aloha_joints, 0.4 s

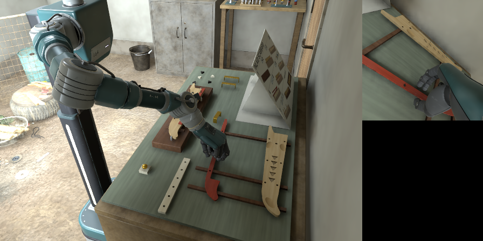R joints 92 43 -123 98 44 -45 82, 598 -157 41, -1 0 -100, 100 2 -1, 24, tips 15 27 124, 24 66 126, 7 66 126, -10 40 66, -21 39 59. Torso joints 803. Base. Camera 747 -844 700, -29 76 -59, 94 32 -4
[1.612, 0.749, -2.139, 1.710, 0.770, -0.787, 1.428, 0.25, 0.015, 0.027, 0.124, 0.024, 0.066, 0.126, 0.007, 0.066, 0.126, -0.010, 0.040, 0.066, -0.021, 0.039, 0.059, 0.803, 0.000, 0.000, 0.000]

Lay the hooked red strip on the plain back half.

[1.581, 0.750, -2.131, 1.697, 0.731, -0.770, 1.451, 0.25, 0.015, 0.027, 0.124, 0.024, 0.066, 0.126, 0.007, 0.066, 0.125, -0.010, 0.040, 0.066, -0.021, 0.039, 0.059, 0.803, 0.000, 0.000, 0.000]
